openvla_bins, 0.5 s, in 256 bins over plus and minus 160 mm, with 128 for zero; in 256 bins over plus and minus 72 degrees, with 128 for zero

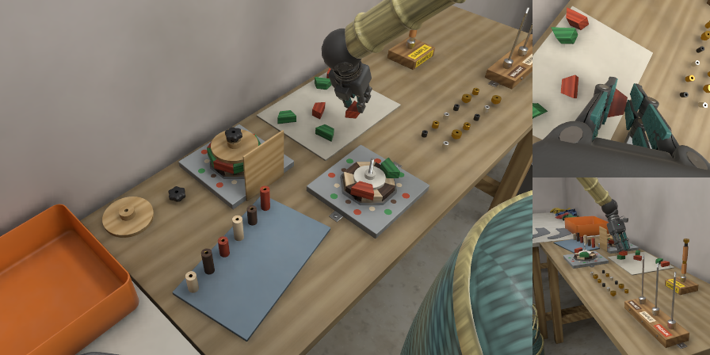R 226 -196 1260, 29 30 91, 84 38 -39, 25. Camera 865, -2 -70 -71

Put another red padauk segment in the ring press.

134 146 96 129 154 155 44
